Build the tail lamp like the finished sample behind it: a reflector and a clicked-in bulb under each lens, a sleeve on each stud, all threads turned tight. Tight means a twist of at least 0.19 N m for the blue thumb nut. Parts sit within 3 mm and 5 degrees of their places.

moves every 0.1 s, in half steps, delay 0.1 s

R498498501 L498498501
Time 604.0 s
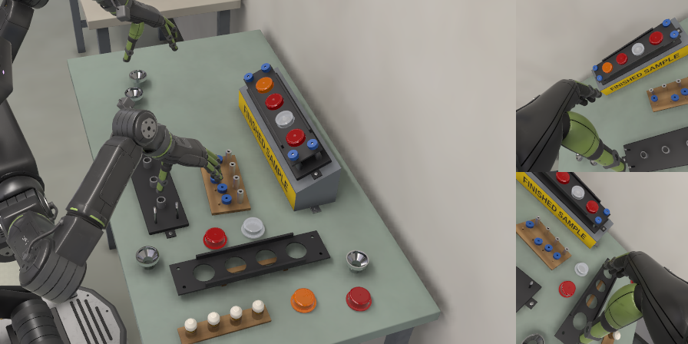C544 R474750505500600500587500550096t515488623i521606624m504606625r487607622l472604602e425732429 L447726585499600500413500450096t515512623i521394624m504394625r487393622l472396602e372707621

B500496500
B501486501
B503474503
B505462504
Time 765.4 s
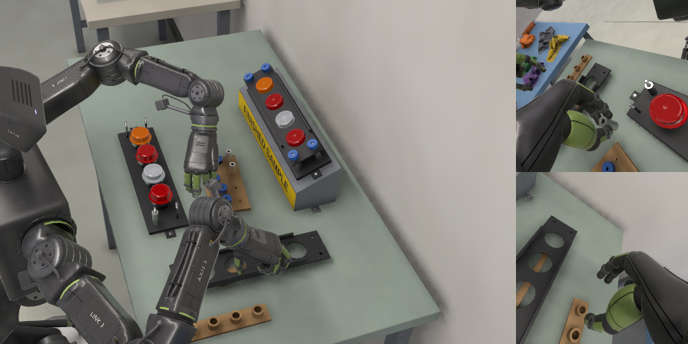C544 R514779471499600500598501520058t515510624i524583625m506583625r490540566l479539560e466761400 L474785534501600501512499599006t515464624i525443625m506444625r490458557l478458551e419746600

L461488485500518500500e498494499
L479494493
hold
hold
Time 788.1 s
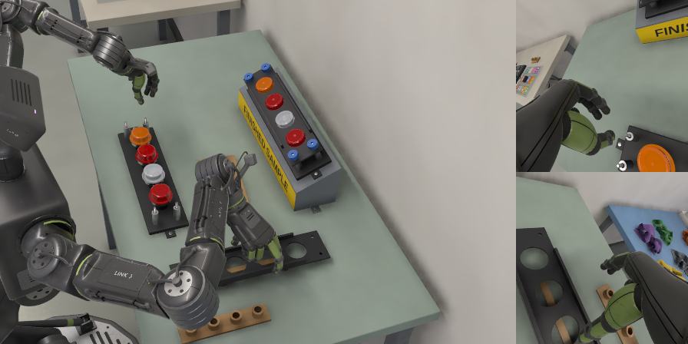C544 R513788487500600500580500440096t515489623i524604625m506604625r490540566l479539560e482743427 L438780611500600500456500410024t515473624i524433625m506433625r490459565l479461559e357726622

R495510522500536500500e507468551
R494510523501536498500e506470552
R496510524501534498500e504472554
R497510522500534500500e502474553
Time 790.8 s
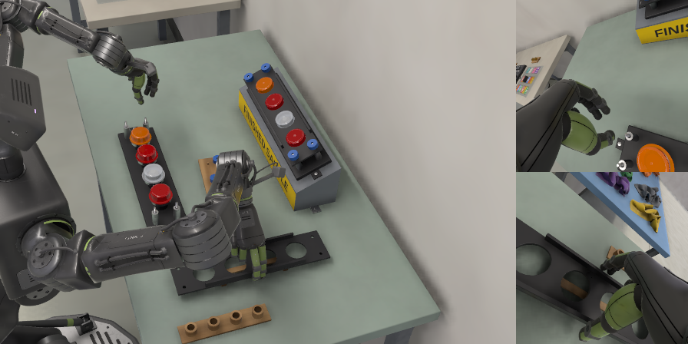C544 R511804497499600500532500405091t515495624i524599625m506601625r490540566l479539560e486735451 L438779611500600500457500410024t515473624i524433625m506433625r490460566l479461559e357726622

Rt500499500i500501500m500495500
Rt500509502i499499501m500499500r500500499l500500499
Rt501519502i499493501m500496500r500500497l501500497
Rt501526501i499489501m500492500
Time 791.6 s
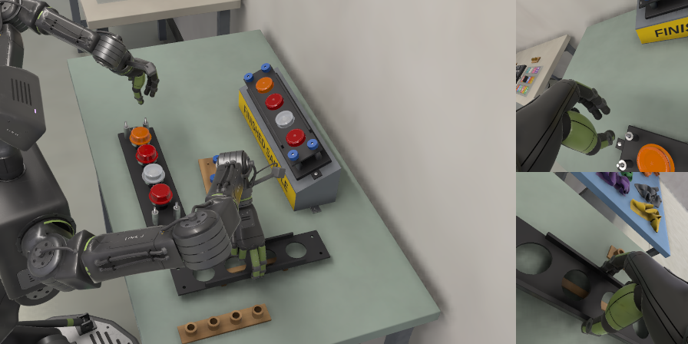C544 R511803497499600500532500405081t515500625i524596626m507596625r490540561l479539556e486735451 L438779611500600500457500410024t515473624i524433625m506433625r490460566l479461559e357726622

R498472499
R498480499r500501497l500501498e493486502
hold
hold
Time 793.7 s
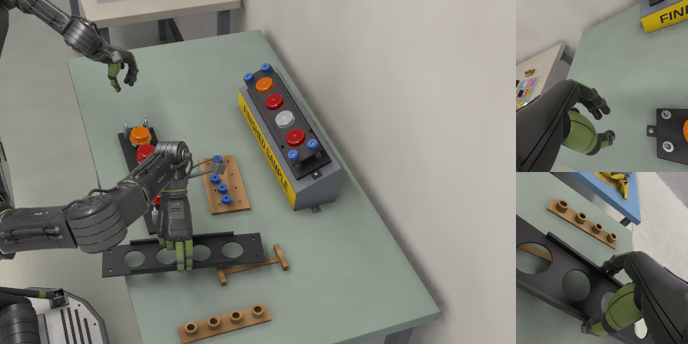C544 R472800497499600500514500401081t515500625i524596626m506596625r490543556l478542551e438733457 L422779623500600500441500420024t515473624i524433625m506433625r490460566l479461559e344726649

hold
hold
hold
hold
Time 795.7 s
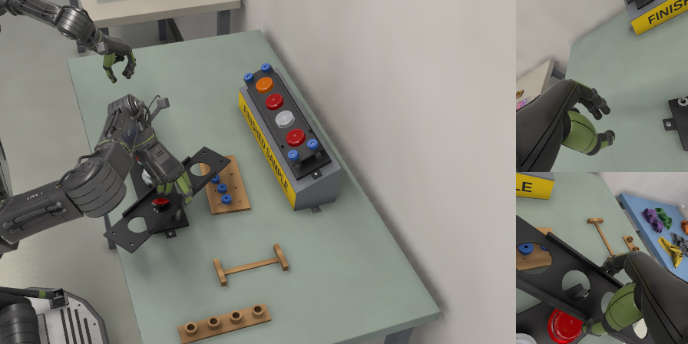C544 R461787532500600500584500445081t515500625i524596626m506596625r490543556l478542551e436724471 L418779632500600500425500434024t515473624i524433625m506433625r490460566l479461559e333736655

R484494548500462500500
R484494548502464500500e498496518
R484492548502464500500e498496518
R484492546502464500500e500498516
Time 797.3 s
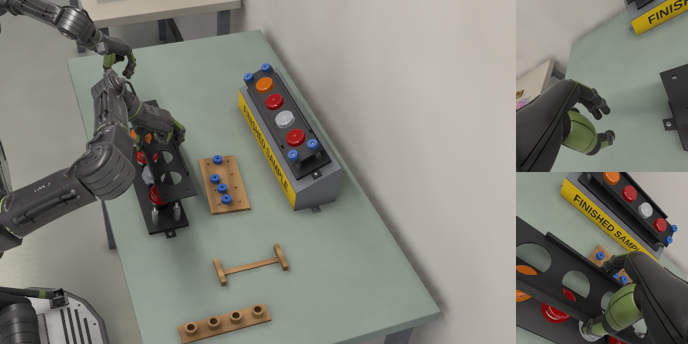C544 R451784569500600500593500535081t514500625i524595626m506596625r490543556l478542551e438727484 L418779632500600500425500434024t515473624i524433625m506433625r490460566l479461559e333736655

hold
R497498496
R485508490
R474518484500502500500
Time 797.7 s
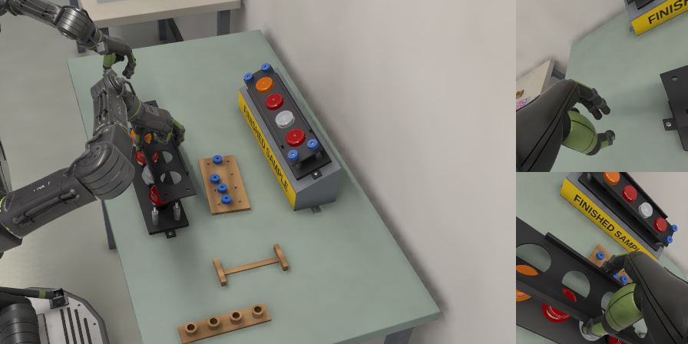C544 R450784569500600500594500535081t514500625i524595626m506596625r490543556l478542551e438726484 L418779632500600500425500434024t515473624i524433625m506433625r490460566l479461559e333736655

R474524484500504500500
R479526487
R487516492500502502500
R494504497t502522500i499488501
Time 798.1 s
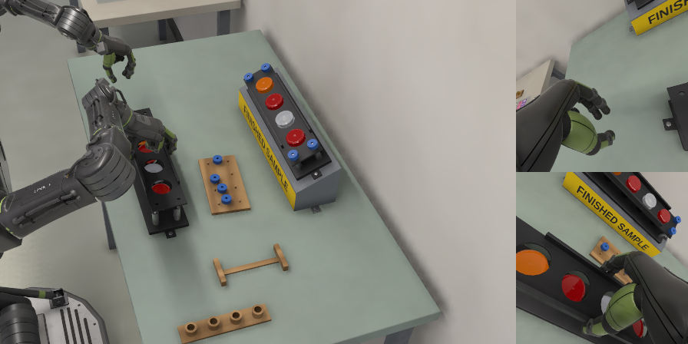C544 R445790567500600500594500534081t514500625i524595626m506596625r490543556l478542551e438727484 L418779632500600500425500434024t515473624i524433625m506433625r490460566l479461559e333736655

R498498498
hold
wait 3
R501496496
hold
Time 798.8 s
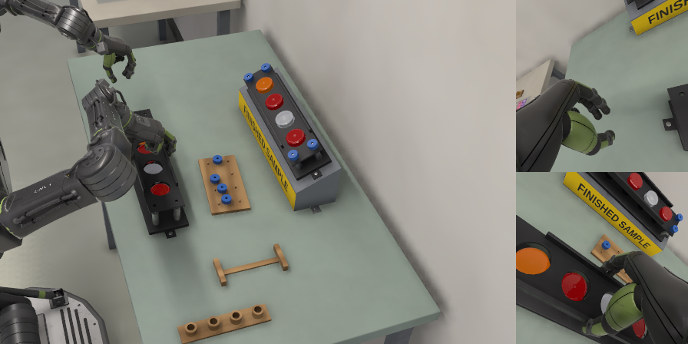C544 R445790567499600500594501533081t515500625i524595626m506596626r490543556l478542551e438728484 L418779632500600500425500434024t515473624i524433625m506433625r490460566l479461559e333736655

hold
hold
R498498498500498498500
R498500500498498498500
R498502498498498498500
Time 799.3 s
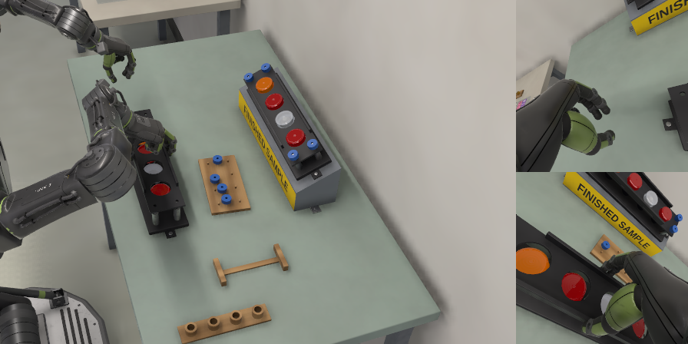C544 R445790567500600500594500534081t515500625i524595626m506596626r490543556l478542551e438728484 L418779632500600500425500434024t515473624i524433625m506433625r490460566l479461559e333736655

R498506498
R498506498
R498506498
R498508498
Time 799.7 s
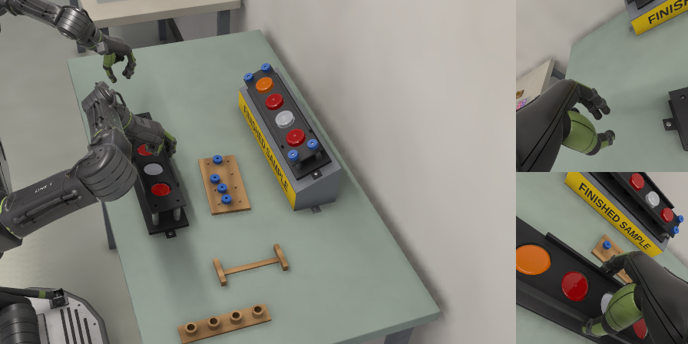C544 R445792567500600499594500535081t515500625i524595626m506596625r490543556l478542551e439728485 L418779632500600500425500434024t515473624i524433625m506433625r490460566l479461559e333736655

R498510498
R498508498
R498508498
R499510496 L501498496
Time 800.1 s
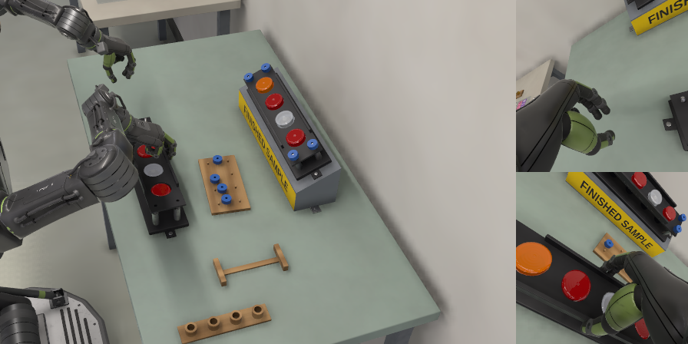C544 R445794567501600499594500535081t515500625i524595626m506596625r490543556l478542551e439729485 L418779632500600500425500434024t515473624i524433625m506433625r490460566l479461559e333736655

R499496496 L500498498
hold
R500498498
hold
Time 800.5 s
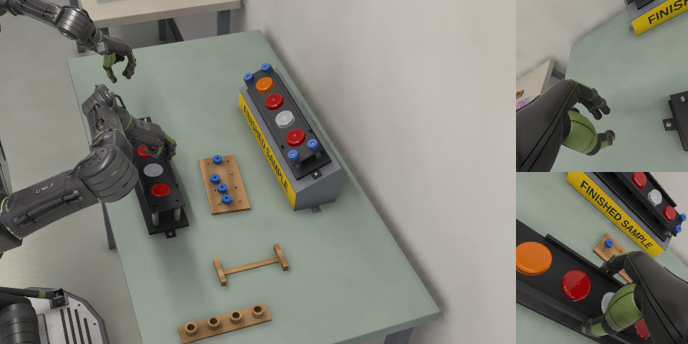C544 R445794567500600499594500535081t516500625i524595626m506596625r490543556l478542551e439729485 L418779632500600500425500434024t515473624i524433625m506433625r490460566l479461559e333736655

hold
hold
hold
R500500498500498500500
R500502498
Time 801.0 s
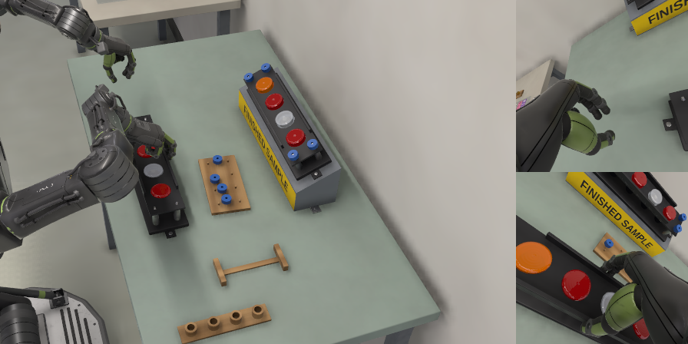C544 R445794567500600499594500535081t516500625i524595626m506596625r490543556l478542551e439729485 L418779632500600500425500434024t515473624i524433625m506433625r490460566l479461559e333736655

R499502496
R499502496
R500504498t499523500m500490500
hold
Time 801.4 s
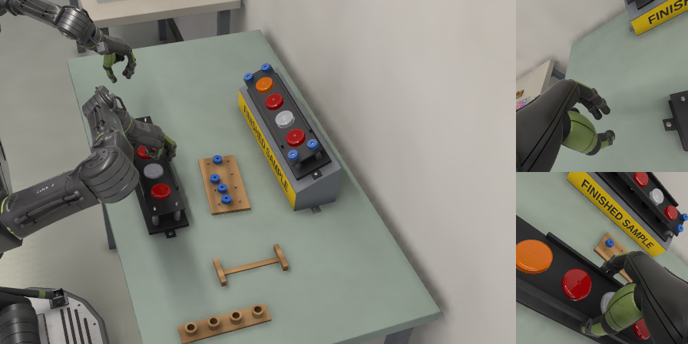C544 R445795566500600499594500535081t516500625i524595626m506596626r490543556l478542551e440730485 L418779632500600500425500434024t515473624i524433625m506433625r490460566l479461559e333736655

hold
R498498498
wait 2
Rt498522500
R498500498500498500500
R498502498
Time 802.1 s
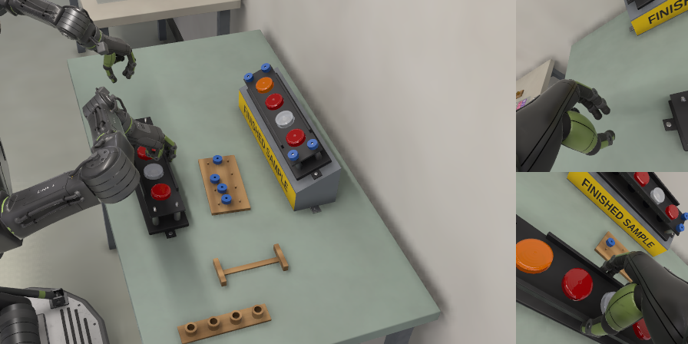C544 R445795567500600499594500535081t516500625i524595626m506596626r490543556l478542551e440730485 L418779632500600500425500434024t515473624i524433625m506433625r490460566l479461559e333736655

R500504498
R500504498500498500500
hold
hold
hold
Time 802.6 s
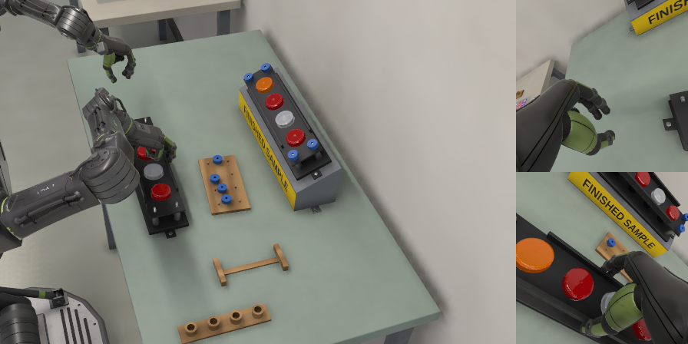C544 R445796567501600499593500536081t516500625i523595626m506595626r490543556l478542551e440731485 L418779632500600500425500434024t515473624i524433625m506433625r490460566l479461559e333736655

R499498496t497520500i500490501m500492500 L507500491500506500500t500504500i500496500m501496500
R499496496t499508501i500496501m500497500 L518502482500512500500t500507500i500494500m501494500
R500494498t500499500i500501500m500501500 L534504474500520500500t500506500
R500488498t500497500i500503500m500503500 L545508465500528500500
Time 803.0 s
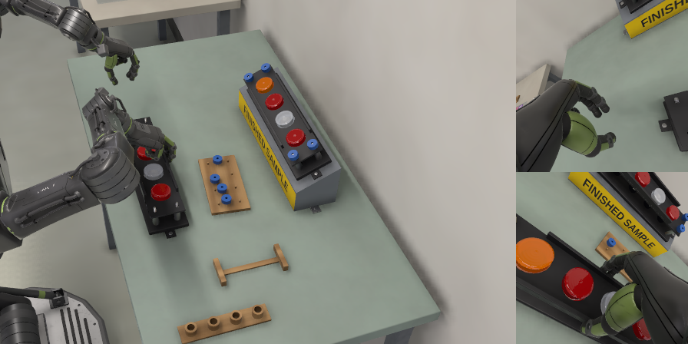C544 R445796567501600498593500536082t516499625i523596626m506596626r490543556l478542551e440730485 L421780630500600500421500439034t515477625i524429625m507429625r490460566l479461559e334735655

R501476496t500496500i500505500m500505500 L552510460500532500500
R502464488t500494500i500506500m500506500r500499502l501498502 L552510458500534498500
R511458459r500498506l500499503 L554508457500536498500e542492489
R521458428500502500500t499497500l500498506 L554508457500536498500
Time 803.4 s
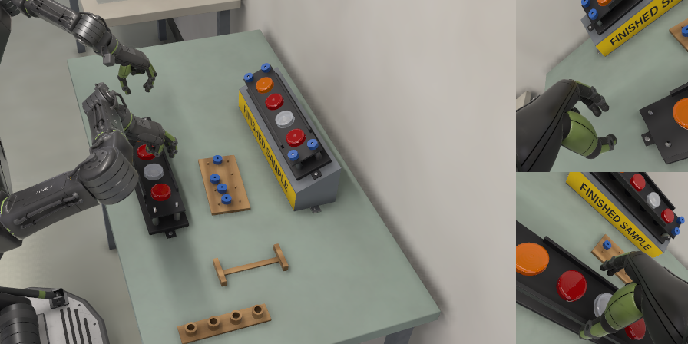C544 R446790565500600499593500536095t516493624i524603625m506602626r490542557l478541552e439729483 L432783622500600500408500460037t515479624i524428625m507427625r490460566l479461559e343734653

R529470405502504500500l500500504 L554510457500536498500
R534482397r500500502l500500502e488510394 L556510457500536498500
R533486397500504500500r500500502l500500502e481514395 L556510459500534500500
R533486397r500500502e477522398 L556510459500534500500
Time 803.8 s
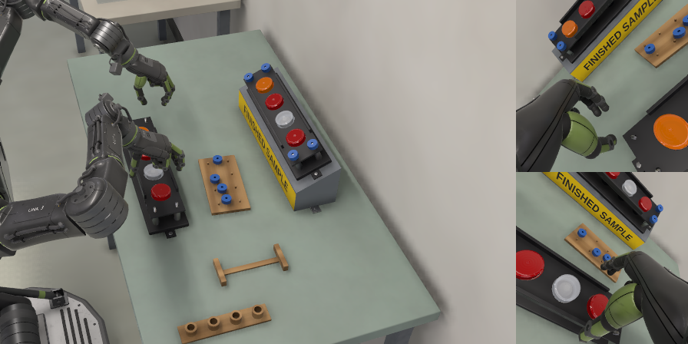C544 R452785545501600500594500534096t515491624i523603625m506603626r490541563l478540557e437730463 L445785613500600500401500487037t515479624i524428625m507427625r490460566l479461559e353733651

R533486397500504502500r500500502e473532398 L554512459500536498500
R534486397r500500502l501500501e466536403 L554512459500536498500
R532488397498502500500 L554512461500534500500
R531486399498504500500 L554510461500534500500
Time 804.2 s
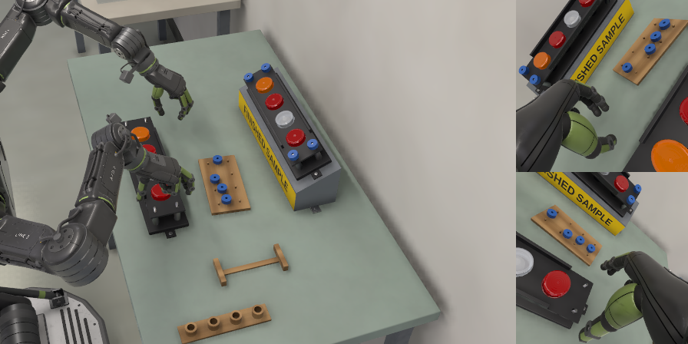C544 R460782523500600500595500532096t515491624i523603625m506603626r490541565l478540559e431736441 L457788604499600500401499514037t515479624i524428625m507427625r490460566l479461559e365735647

R531486403500504500500l500499501 L556510461498536498500
R527488413 L556512461498536498500
R521490434500502500500 L553512463500534498500
R514492457 L553512463500534498500
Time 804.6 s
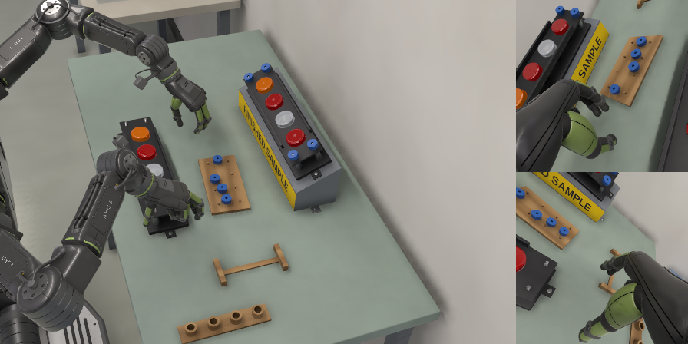C544 R466780503500600500595500530096t515491624i523603625m506603626r490541566l478539560e422746424 L469791595499600500408500539037t515479624i524428625m507427625r490460566l479461559e379742641

R505494480 L553510463500536498500
L553512465500536500500
L551510466500532500500
L544510469500528498500
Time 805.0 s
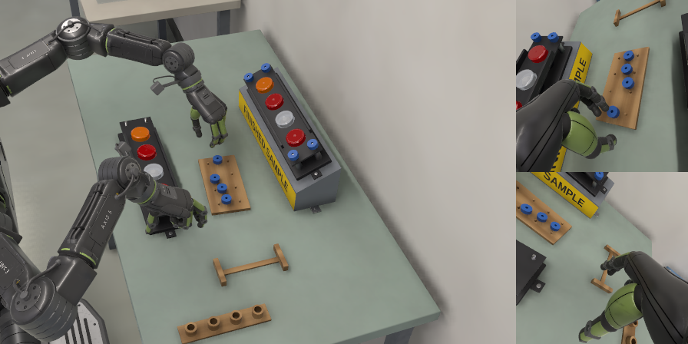C544 R468779499500600500595500530096t515491624i523603625m506603626r490541566l478539560e419749421 L482794586499600500422499562037t515479624i524428625m507427625r490460566l479461559e392750631

L531506478500520498500
L518502488500514498500
L506500497
hold
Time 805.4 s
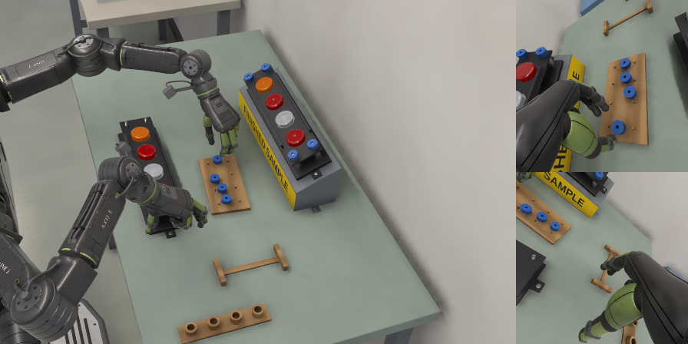C544 R468779499500600500595500530096t515491624i523603625m506603626r490541566l478539560e419749421 L488795581500600500431500573037t515479624i524428625m507427625r490460566l479461559e401755620

hold
hold
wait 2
R498498502 L496496501
R498498504 L496496503
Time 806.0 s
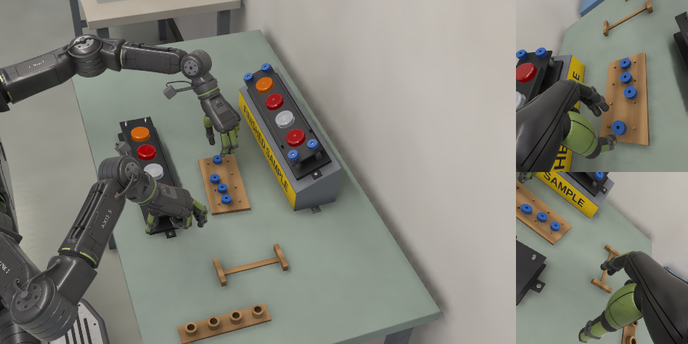C544 R468779499500600500595500530096t515491624i523603625m506603626r490541566l478539560e420749421 L488795581500600500431500572037t515479624i524428625m507427625r490460566l479461559e401755620

hold
hold
hold
L496510499
L496524499e500506502
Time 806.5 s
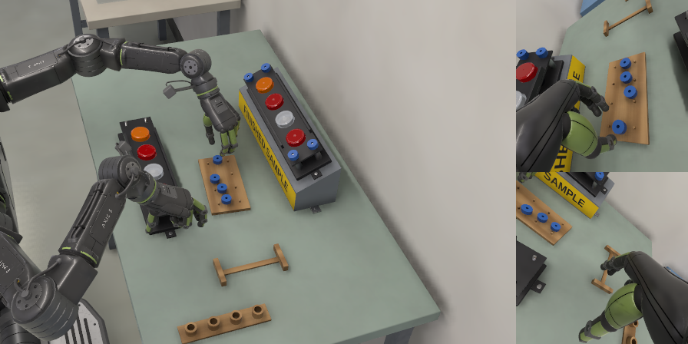C544 R468779499500600500595500530096t515491624i523603625m506603626r490541566l478539560e420749421 L488795582500600500431500572037t515479624i524428625m507427625r490460566l479461559e401755620

L496536499
L494538501
R496496501 L496534501
L498524502t500493500i500505500m500505500
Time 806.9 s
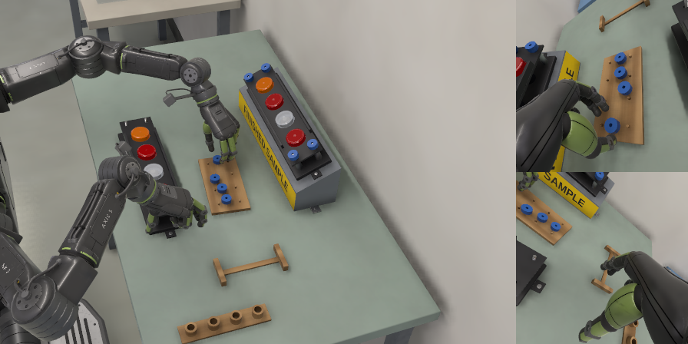C544 R468779499500600500595500530096t515491624i523603625m506603626r490541566l478539560e420749421 L488803581500600500431500572037t515479624i524428625m507427625r490460566l479461559e400759622

L498514500t500487500i500511500m500511500
L496506499t500488500i500511500m500511500
Lt500497499i499501500m500501500
R498498502 Lt501494498i499501499m499500499r500500498l500500499
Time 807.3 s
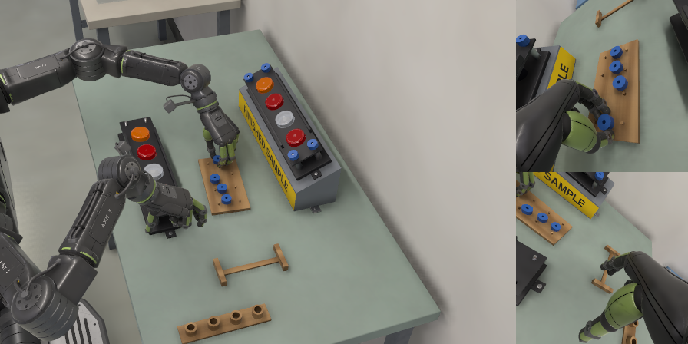C544 R467779499500600500595500530096t515491624i523603625m506603626r490541566l478539560e420749421 L488806581500600500431500572019t514470625i524436626m507436625r490460566l479461559e401760622

Lt502488496i499504498m499503498r500500497l500500497
Lt502487496i499507498m500505498r500500497l501500497
L498494502i499508498m500506498r500500497
L492474503r500500497l501499498
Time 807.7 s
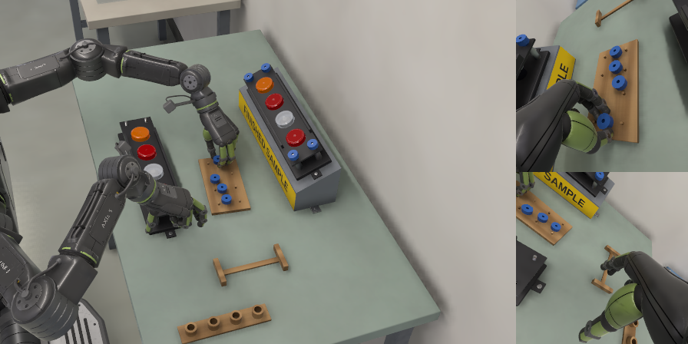C544 R468779499500600500595500530096t515491624i523603625m506603626r490541566l478539560e420749421 L488807581500600500431500572018t515468624i524434625m506436625r490460563l479461557e400760622

L483454508500498500500r500500497l500500498
L459448521500486500500r500500497l500500498
L433452536500472500500r500499497l500500498e436444570
Re498492502 L414458543500464500500
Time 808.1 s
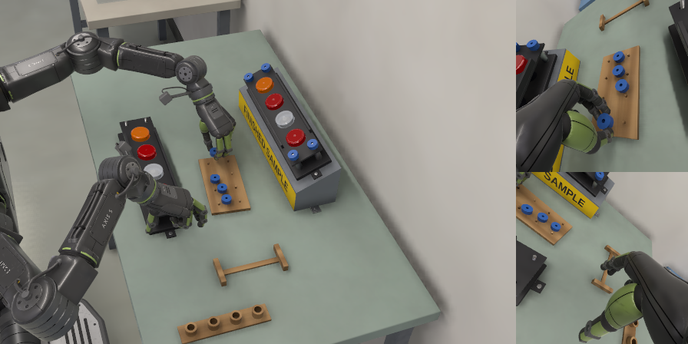C544 R468780499500600500595500530096t515491624i523603625m506603626r490541566l478539560e420749421 L484799583500600500428500569018t515468624i524435625m506436624r490460560l479461554e397755627

L409466545500462500500r500499498l500499498
L410470543500462500500
L410472541498464502500
L410474543498464502500t501489497r499499499l500499499
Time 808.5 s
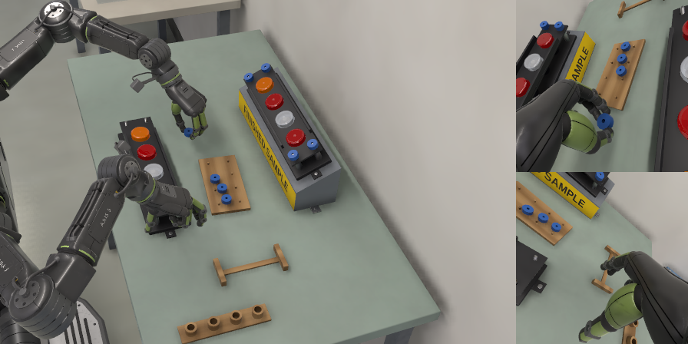C544 R467779499500600500595500530096t515491624i523603625m506603626r490541566l478539560e419748421 L465792593501600501411500547018t515468624i524435625m506437624r490459557l478460552e378743642

L409478545500462502500e413472535
L412482543500464502500e416476527
L420486538500468502500r500498499
L440490528500476502500
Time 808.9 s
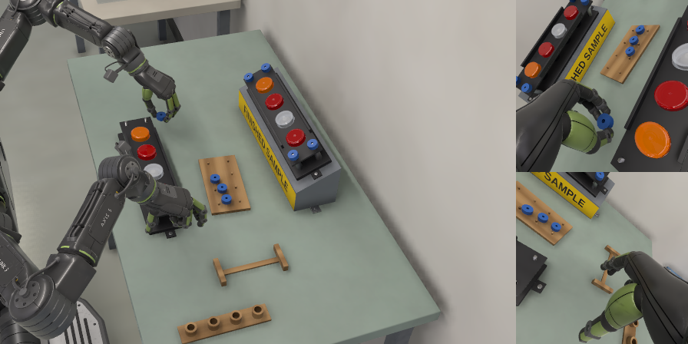C544 R467779499500600500595500530096t515491624i523603625m506603626r490541566l478539560e419748421 L446787603501600500402501521018t515468624i524435625m506437624r490458556l478459551e358737651

L461494519500484502500
L481496510500492502500
hold
L498498500
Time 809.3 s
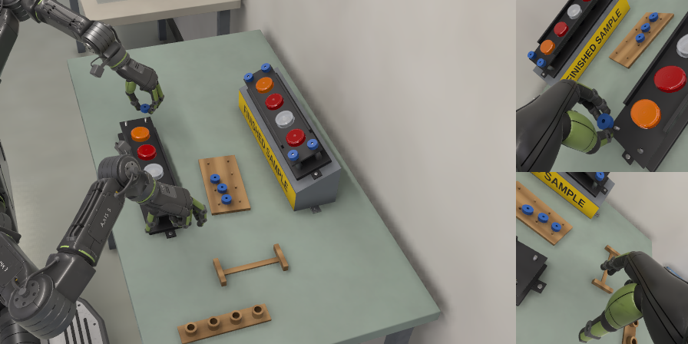C544 R467779499500600500595500530096t515491624i523603625m506603626r490541566l478539560e419748421 L437786608500600500400500507018t515468624i524435625m506437624r490457556l478459551e349737654

L498498500502500500500
hold
hold
hold
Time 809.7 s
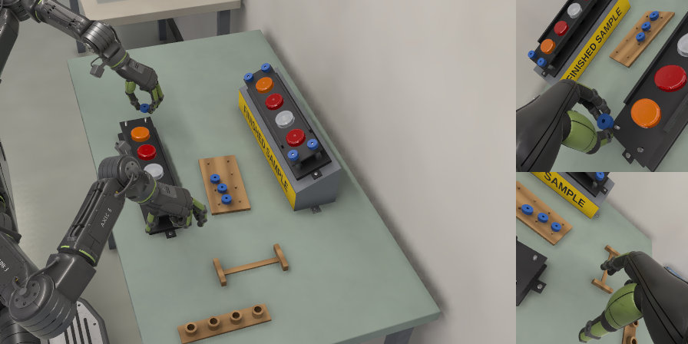C544 R467779499500600500595500530096t515491624i523603625m506603626r490541566l478539560e419748421 L437786608500600500400500507018t515468624i524435625m506437624r490457556l478459551e349737654

hold
hold
L500498498
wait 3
L496510501
L494522503
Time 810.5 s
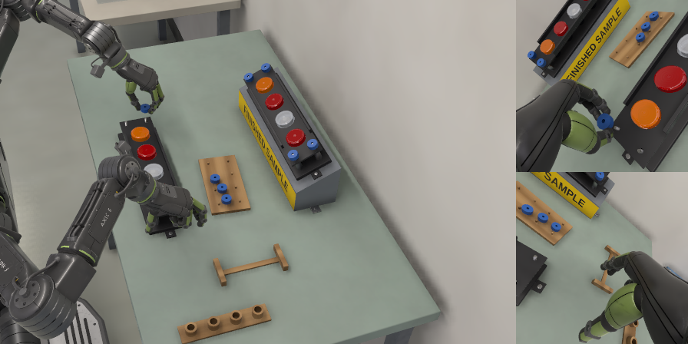C544 R467779499500600500595500530096t515491624i523603625m506603626r490541566l478539560e419748421 L437786607500600500400500507018t515468624i524435625m506437624r490457556l478459551e350737654

L494528503
L496528503
L498526502
L498520500
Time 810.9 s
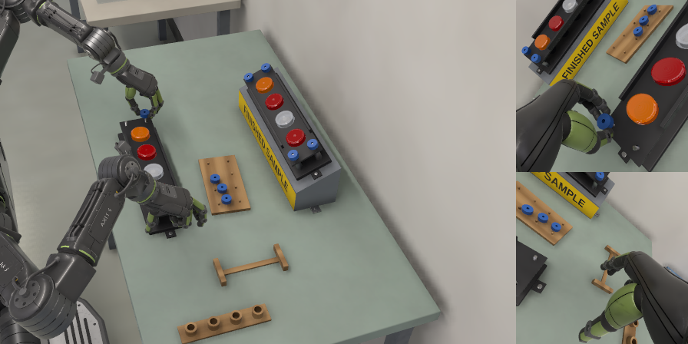C544 R467779499500600500595500530096t515491624i523603625m506603626r490541566l478539560e419748421 L437792608500600500400500507018t515468624i524435625m506437624r490457556l478459551e350739655

L496512499
hold
hold
R504502513500496500500t500507500i500494500m500495499
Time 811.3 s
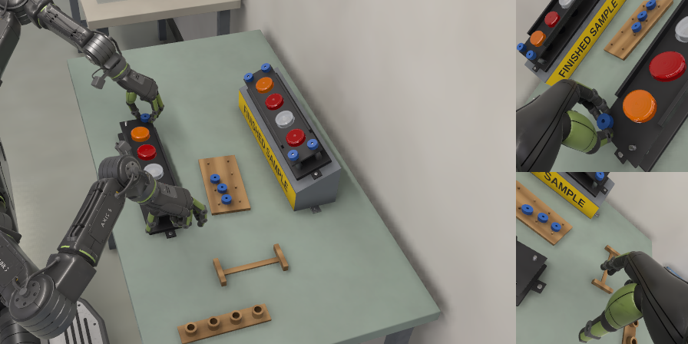C544 R468779499500600500595500530096t515491624i523603625m506603626r490541566l478539560e419748421 L437795608500600500400500507018t514468624i524435625m506437624r490457556l478459551e350741655

R515508528500488500500t500513500i500488500m500489499
R526514548500480500500t500512500i500489500m501488500
R534518563500474500500t500512500i500489500m501487501
R541522574500470500500t500514500i500488500m500488500
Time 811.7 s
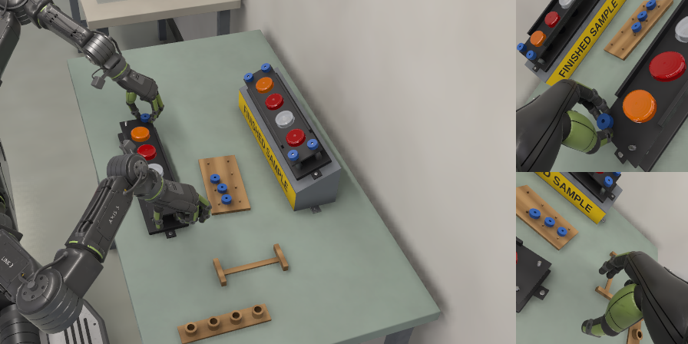C544 R471781505499600500593500538075t515503624i523592625m506593625r490541566l478539560e423747425 L437795608500600500400500507017t514468624i524435625m506436625r490457556l478459551e350741655

R542524578500468498500t500514500i500489500m500488500
R544526580500466498500t500511500i500489500m500488500
R544526580500466498500t500502500i500499500m500498500e542498564
R544524580502466498500t501509498i500495499m500495498r500500498l501501498e542502568
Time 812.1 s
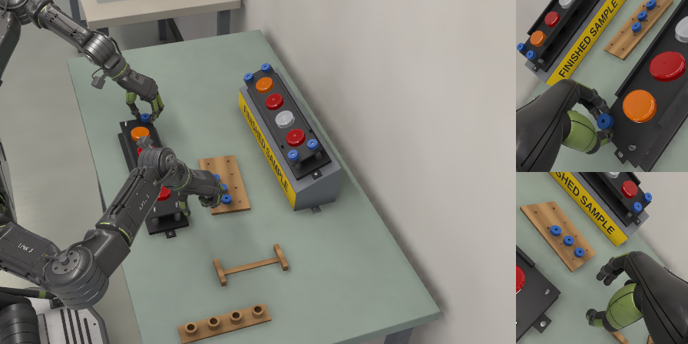C544 R482788524499600499579501561042t515519624i523576626m506576626r490541566l478539560e435745441 L437795608500600500400500507017t514468624i524435625m506436625r490457556l478459551e350741655

R544524578502466498500t500500499i500498500m500498500r500499500l501500500e541510572
R541522574500468498500t500507499i500493499m500494499r500500499l500500499 Li498509497
R536520565500472498500t499498501i500498500m500499501r500500501l500500501
R526514548502480500500t500506500i500497500m500498500r500501500l500500499
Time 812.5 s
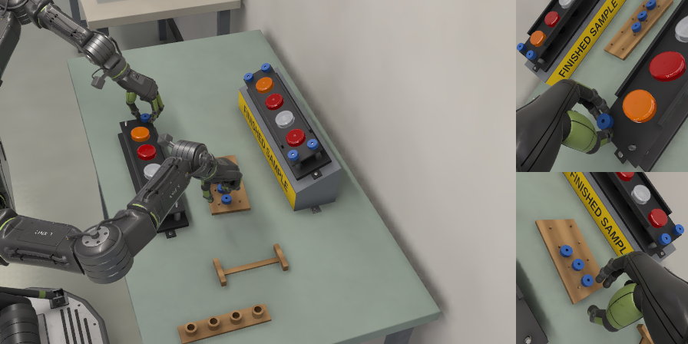C544 R491793538500600499564501577036t515522623i523573625m506573625r490540565l479539559e442747452 L437795608500600500400500507017t514468624i524435625m506436625r490457556l478459551e350740655

R516508530502488500500t500497501i500501501m500501501r500500501l500500501
R506502515500494498500
hold
hold
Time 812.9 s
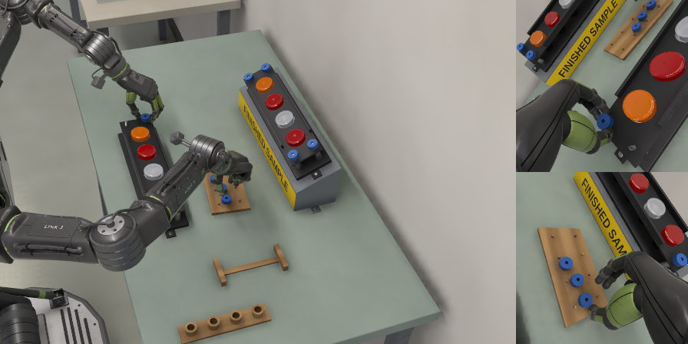C544 R495795546500600499556501583035t515523624i523572626m506572625r490540566l479539560e445750460 L437795608500600500400500507017t514468624i523435625m506436625r490457556l478459551e350740655

R498496498
R498498498
R496508498
R496522498502500500500
R497534496
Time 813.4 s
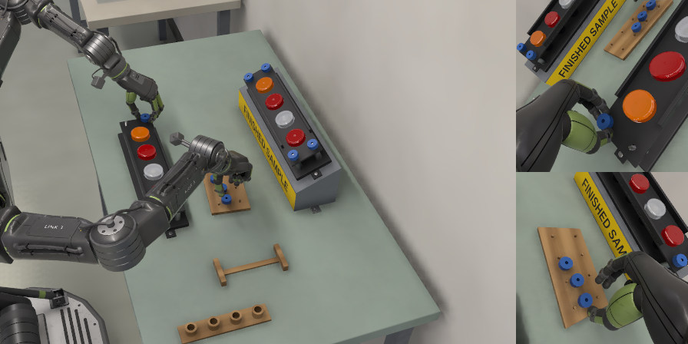C544 R495796546500600499556500583037t515521624i523572626m506572626r490540566l478539560e445750460 L437795608500600500400500507018t514468624i523435625m506436625r490457556l478459551e350740655

R497538496
R496530498
R496520499t500507500i500493500m500493500
R496512499t500513500i500487500m500487500
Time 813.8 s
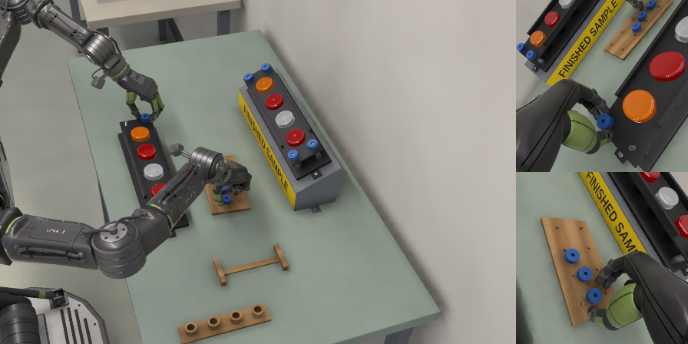C544 R495804546500600500556500583037t515521624i523572626m506572626r490540566l478539560e446754459 L437795608500600500400500507018t514468624i523435625m506436625r490457556l478459551e350740655

R498506500t500510500i500490500m500491500
R498500500t500505499i500496499m500497499l500500499
Rt501509497i499495498m500498498r500500497l501500497 Lt500490497
Rt502514495i499493497m499496497
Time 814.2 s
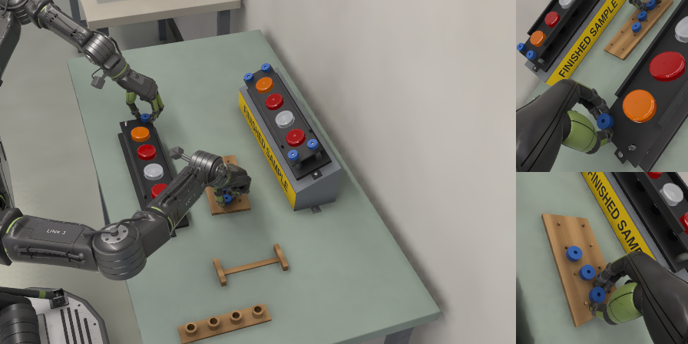C544 R495806546500600500556500583020t515529625i524564626m507563626r490540566l478539560e446755459 L437795608500600500400500507018t514468624i523435625m506436625r490457556l478459551e350740655

Rr500500497l501501497
R498494500t502514496i499491497m500494498r500500497l501500497
R496478499r500500497l500500498e498486502
R490460497500502500500r500500497l500500498e494476497
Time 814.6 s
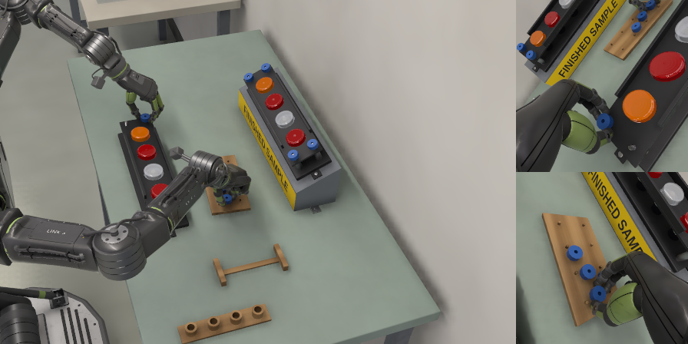C544 R495805545500600500556500583017t515531624i524564625m506562624r490540561l479539555e445754459 L437795608500600500400500507017t514468624i523435625m506436625r490457556l478459551e350740655

R470446484500510500500e487470478
R447442471500520500500r500501497l500501498e477462461
R428446462500528500500e470460450
R419456459500532500500e468464451
